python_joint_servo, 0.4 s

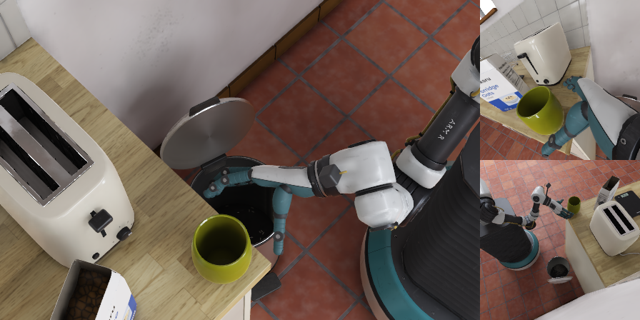R joints 43 3 122 -37 -99 86, 544 -354 1025, 83 -4 -56, -5 -100 0, 96, tips 15 -27 114, 21 118 116, 4 119 117, -12 119 114, -28 114 95. Torso joints 216. Camera 876 -88 2236, -31 -25 -91, -63 78 0
arm.servo_j([0.750, 0.049, 2.129, -0.652, -1.730, 1.504])
arm.gripper.move(0.096)
arm.move_thumb(0.015, -0.027, 0.114)
arm.move_index(0.021, 0.118, 0.116)
arm.move_middle(0.004, 0.119, 0.117)
arm.move_ring(-0.012, 0.119, 0.114)
arm.move_little(-0.028, 0.114, 0.095)
torso.move(0.216)

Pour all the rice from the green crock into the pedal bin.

arm.servo_j([0.754, 0.046, 2.283, -0.685, -1.864, 1.399])
arm.move_thumb(0.015, -0.026, 0.115)
arm.move_index(0.021, 0.119, 0.116)
arm.move_middle(0.004, 0.120, 0.116)
arm.move_ring(-0.012, 0.121, 0.113)
arm.move_little(-0.029, 0.117, 0.092)
